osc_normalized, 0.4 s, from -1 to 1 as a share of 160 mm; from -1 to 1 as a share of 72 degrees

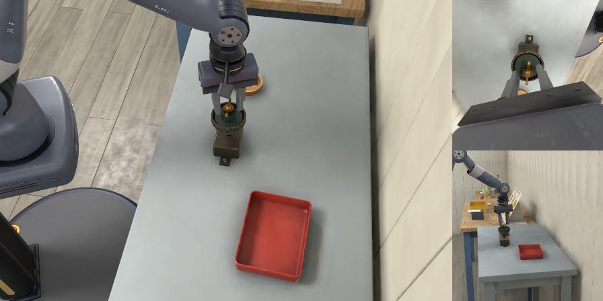R 513 -82 139, 0 0 -100, -100 3 0, 38. Camera 339 -721 904, 15 56 -81, 96 -26 -1

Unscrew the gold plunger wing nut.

[-0.004, -0.002, 0.001, 0.000, 0.000, 0.000, 1.00]
